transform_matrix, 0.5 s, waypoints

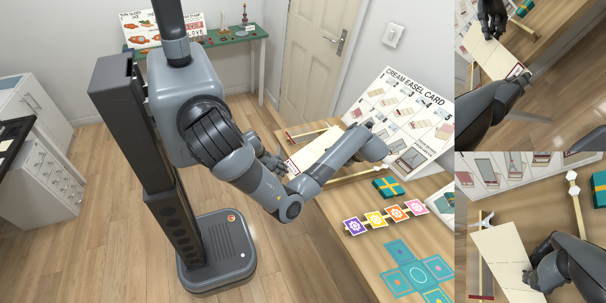R 562 -42 78, -43 79 -42, 59 -10 -80, 0, tips 17 39 123, 24 52 124, 6 50 124, -13 40 61. L 288 -16 8, -21 9 -97, -98 1 21, 28, tips 58 -103 74, 33 -143 96, 6 -153 101, -22 -144 97. Base. Camera 38 -568 778, 13 68 -72, 96 -26 -8
right matrix: 0.678 0.592 -0.434 0.562 0.598 -0.102 0.795 -0.042 0.426 -0.799 -0.424 0.078; gripper: 0.000; thumb: 0.017 0.039 0.123; index: 0.024 0.052 0.124; middle: 0.006 0.050 0.124; ring: -0.013 0.040 0.061
left matrix: -0.027 -0.978 -0.206 0.288 -0.996 0.008 0.091 -0.016 -0.088 0.208 -0.974 0.008; gripper: 0.028; thumb: 0.058 -0.103 0.074; index: 0.033 -0.143 0.096; middle: 0.006 -0.153 0.101; ring: -0.022 -0.144 0.097
base: 0.000 0.000 0.000

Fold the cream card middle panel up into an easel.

right matrix: 0.623 0.692 -0.365 0.579 0.585 -0.103 0.804 -0.044 0.519 -0.714 -0.469 0.081; thumb: 0.019 0.056 0.117; index: 0.023 0.043 0.121; middle: 0.006 0.041 0.119; ring: -0.013 0.041 0.057
left matrix: 0.151 -0.950 -0.274 0.344 -0.988 -0.146 -0.039 0.066 -0.003 0.277 -0.961 0.049; gripper: 0.027; thumb: 0.059 -0.103 0.074; middle: 0.006 -0.152 0.102; ring: -0.022 -0.145 0.096
base: 0.000 0.000 -0.001
